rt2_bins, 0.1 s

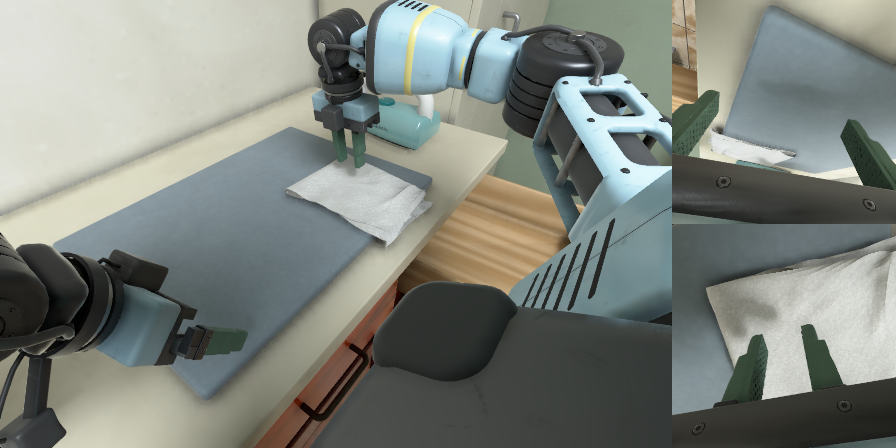R 521 -561 962, -7 -10 -99, -100 4 7, 32. L 436 -152 982, 13 -55 -83, 98 22 1, 110. Head -52 40. Camera 174 -67 1299, 47 -61 -64, -79 -61 0

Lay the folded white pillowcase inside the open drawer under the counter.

0 143 133 125 128 129 128 181 128 128 128 128 128 128 0 128 128
